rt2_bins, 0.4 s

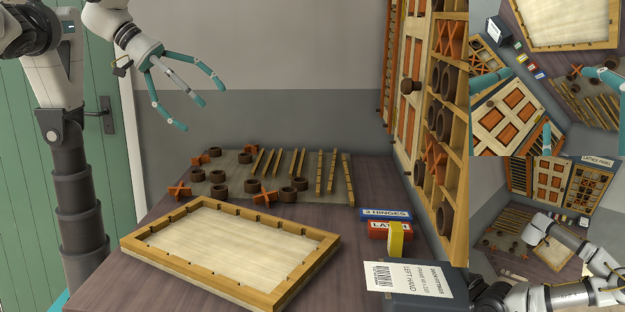R 500 -262 273, 72 -6 -69, -20 94 -29, 129, tips 0 -70 200, 61 36 200, -61 36 200. Base. Camera 711 -1139 458, -15 93 -32, 99 15 -4

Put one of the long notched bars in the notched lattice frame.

0 132 191 103 99 186 181 116 128 140 128 118 122 128 138 122 128 128 128 128
